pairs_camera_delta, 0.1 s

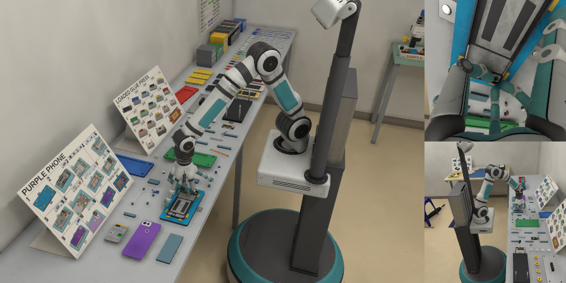R -116 194 1502, -5 79 61, -65 -49 58, 21, tips 0 -17 131, 112 -36 130, 11 15 132, -12 15 133, -113 -37 129. Base. Camera 1033, 1 -82 -57

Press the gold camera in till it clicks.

position x=+0 y=+1 z=+5 rotation rx=+0.0 ry=-0.2 rz=-0.1 grip=+1 thumb thumb_x=+0 thumb_y=-2 thumb_z=+2 index index_x=+2 index_y=-1 index_z=-2 middle middle_x=+0 middle_y=+0 middle_z=+0 ring ring_x=+0 ring_y=+0 ring_z=+0 little little_x=+0 little_y=+0 little_z=+0 | base forward=+0 left=+0 turn_left=+0.0
